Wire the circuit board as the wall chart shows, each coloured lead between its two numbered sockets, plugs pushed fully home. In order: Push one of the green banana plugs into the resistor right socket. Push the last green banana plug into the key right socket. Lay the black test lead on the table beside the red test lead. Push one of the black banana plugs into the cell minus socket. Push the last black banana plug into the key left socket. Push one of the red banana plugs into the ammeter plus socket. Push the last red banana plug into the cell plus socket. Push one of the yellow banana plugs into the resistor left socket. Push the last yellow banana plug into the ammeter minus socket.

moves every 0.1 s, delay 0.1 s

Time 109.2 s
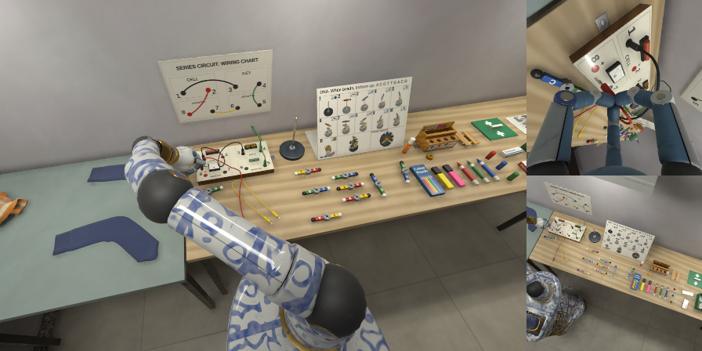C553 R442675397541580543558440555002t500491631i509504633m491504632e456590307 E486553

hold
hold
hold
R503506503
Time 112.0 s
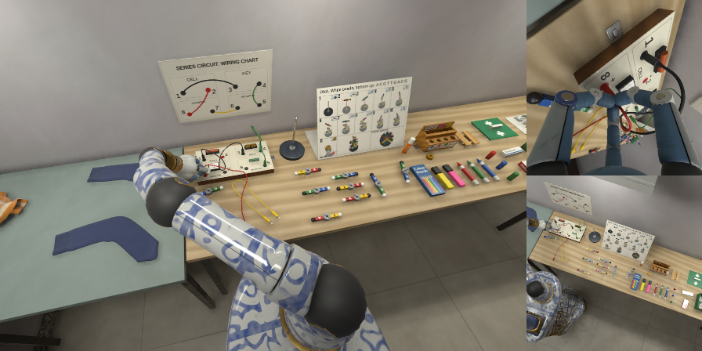C553 R441686398542580544558440555001t500493630i508503632m491503632e455599310 E486553

hold
Rt500499500i496499497m504500497
R500498499t500494502i502503499m498503499
Rt500490502i507505500m494505500
Rt500491502i508506501m493506501
R501500500i506504501m495504501
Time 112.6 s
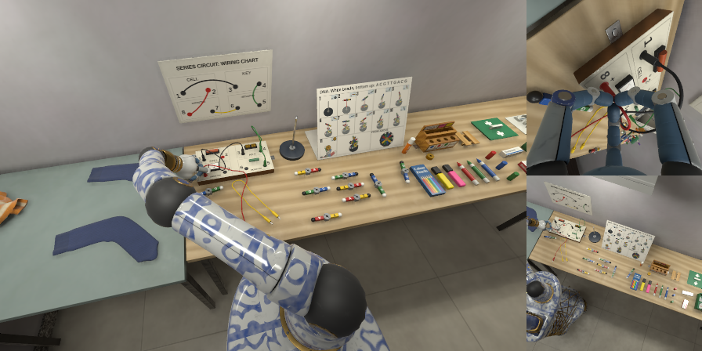C553 R441686398541580544558440555008t500487632i510505631m489506631e455599310 E486553

hold
Rm499500500
hold
R500499500
R499497499
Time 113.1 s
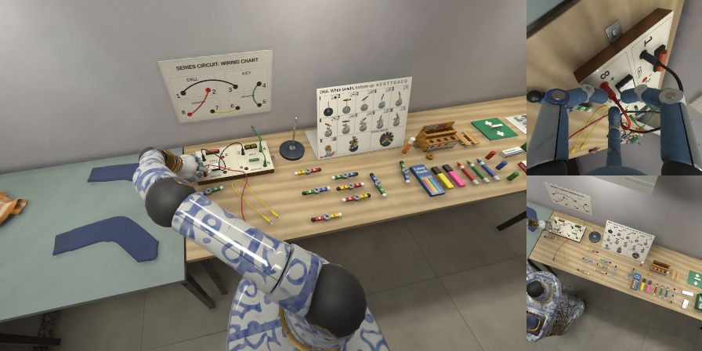C553 R442685398542580544558440555020t500482632i516509632m484509632e455599310 E486553

R496491496
R494484493
R492475490
R490468489
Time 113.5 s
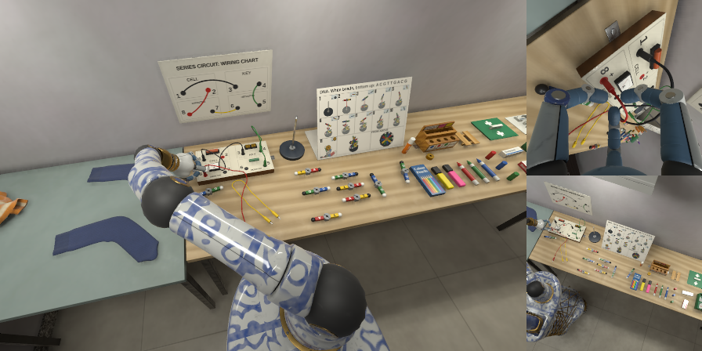C553 R440681396541580544558440555020t500482633i516509632m484509632e455596308 E486553

R492464491
R494464493
R499463493499499499500
R507464491496498499500
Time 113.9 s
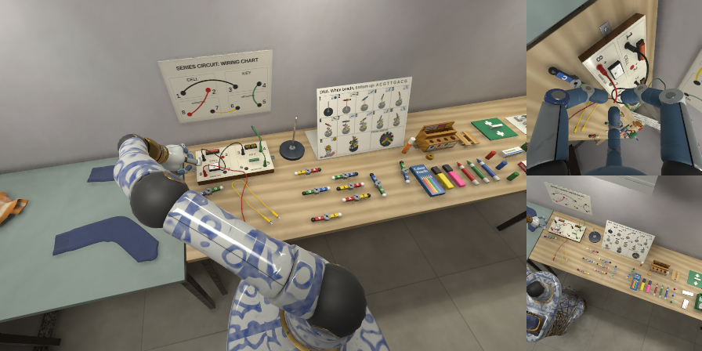C553 R436665392541580544558440555020t500482633i516509632m484509632e455587304 E486553

R521476484489494499500
R534489477481490499500
R540496475476485501500
R540498475473482503500
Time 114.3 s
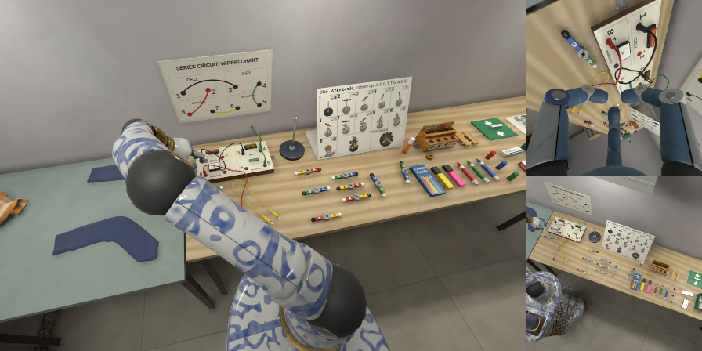C553 R447657384537587532550452572020t500482632i516509632m484509632e462571301 E486553

R539498475472480504500
R537499477474480505500
R536504477473480505500
R535509479473479504500
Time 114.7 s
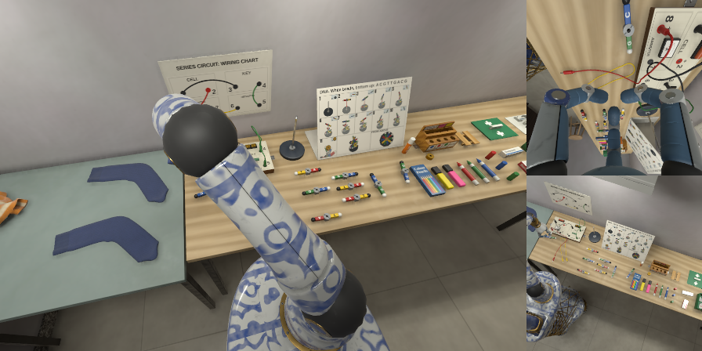C553 R462657373525597505526488596020t500482633i516509632m484509632e478555307 E486553

R532516481472480503500
R528523483471482504500
R525531485471483506500
R522536486472484507500
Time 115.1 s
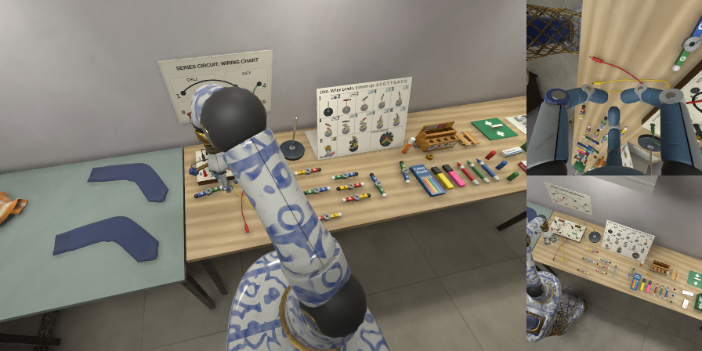C553 R475665363522594472496529596020t500482632i516509632m484509632e488556319 E486553

R518540487475486508500
R513541489481490509500
R508535492489494506500
R504525494
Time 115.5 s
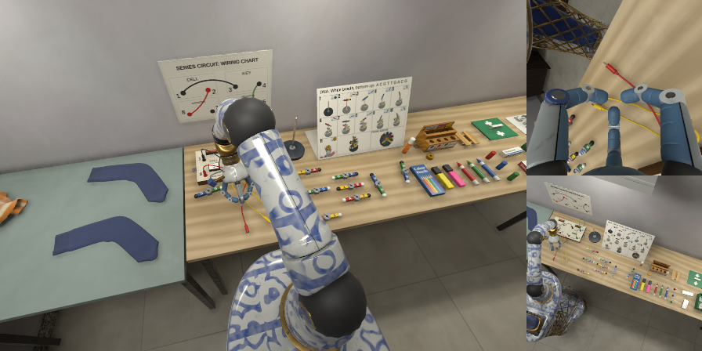C553 R482681357519583447475556579020t500482632i516509632m484509632e492572335 E486553

R501512497
R500503499
R500500500
hold
R500501499
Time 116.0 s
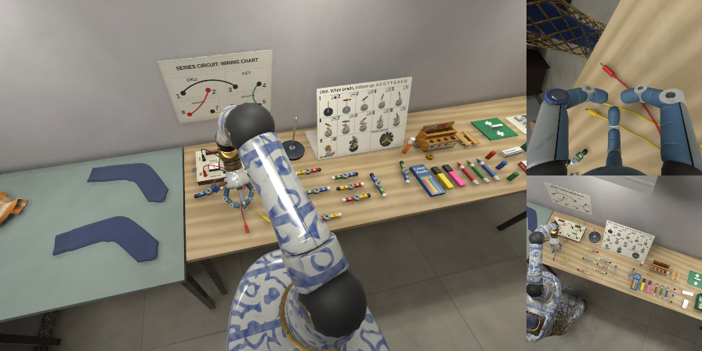C553 R482686356519582446473557578020t500482632i516509632m484509632e492577338 E486553

R502504492500501500500
R503509484500502500500
R504514478500502500500
R505517475500502500500
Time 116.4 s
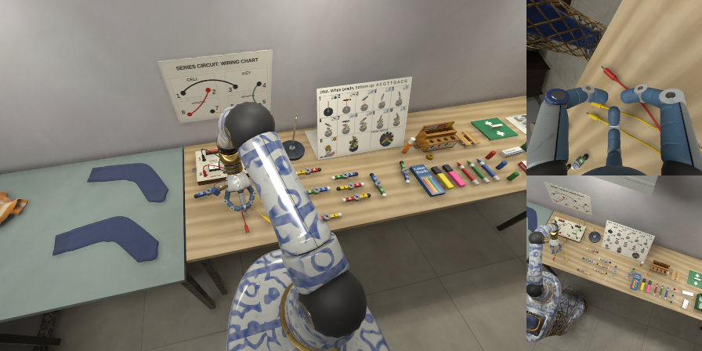C553 R483688353518582446475557578020t500482632i516509632m484509632e492576337 E486553

R505519479500502500500
R504520486
R502517493
R500513498e494509501
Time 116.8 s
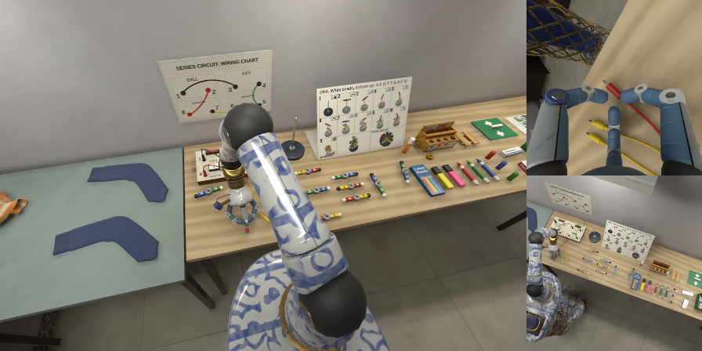C553 R485696344517582445476557578020t500482632i516509632m484509632e491577337 E486553

R500507500e496505500
hold
Ri500501501
hold
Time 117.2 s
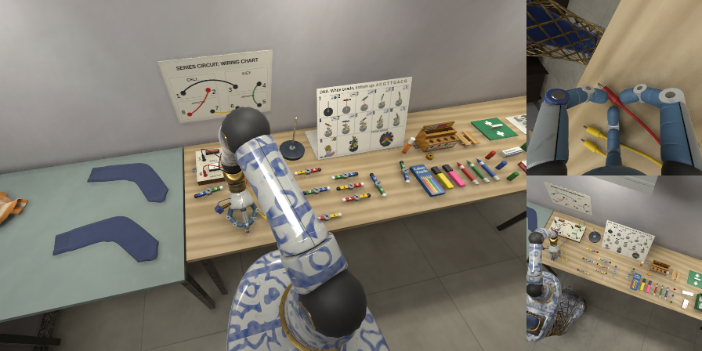C553 R485699344516582446476557579019t500482632i516508632m484508632e490579338 E486553

Rt500503500i498500501m502500501
R500501500t500505500i496499501m504499501
R500500500t500505500
R500500500t500504500i495499500m505499500
R500501500t500504500i495498500m505498500
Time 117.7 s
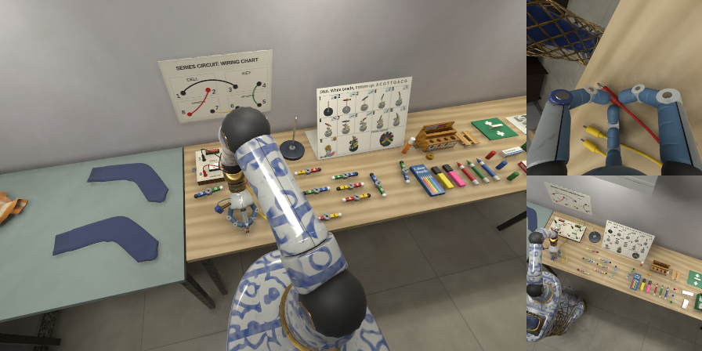C553 R484699344516582445476557579013t500486632i514507633m486507633e490579338 E486553

Rt500499500i495498500m505498500
Ri495498500m501500500
R500502500t500502498i497499497m503499497
Rm504499496
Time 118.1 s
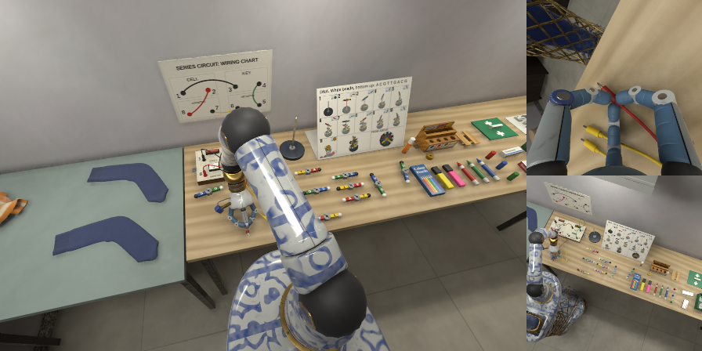C553 R484699344516582445476557579008t500486633i510505634m489505634e490579338 E486553

R500498500t500503499m504499497
R500493500
R500489500i498499499
R500487500i497499498
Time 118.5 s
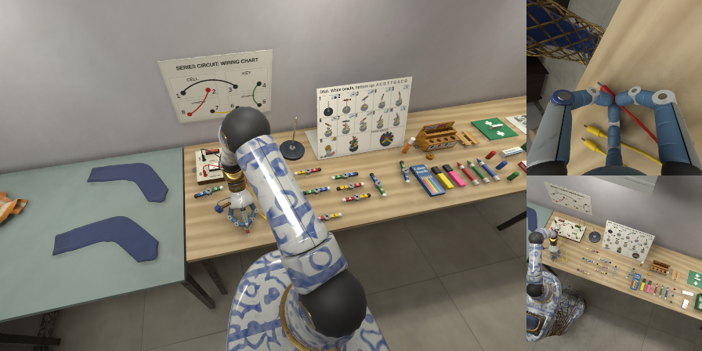C553 R484698344516582445476557579005t500489631i509505632m491505632e490578337 E486553

R500485500
R500484500
R500485500
R500487500
